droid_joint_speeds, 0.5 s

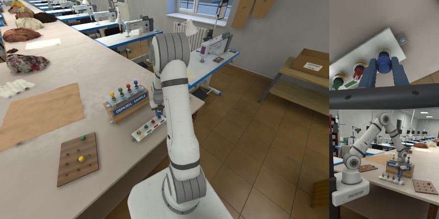R joints 14 32 115 0 34 -6, 520 -117 77, -1 0 -100, -16 -99 0, 25. Torso joints 488. Base. Camera -6 114 730, 61 -32 -73, -46 -89 0

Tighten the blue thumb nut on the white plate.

[0.00, 0.00, 0.00, 0.01, -0.01, 2.09, 0.86, 0.000, 0.000, 0.000, 0.000]
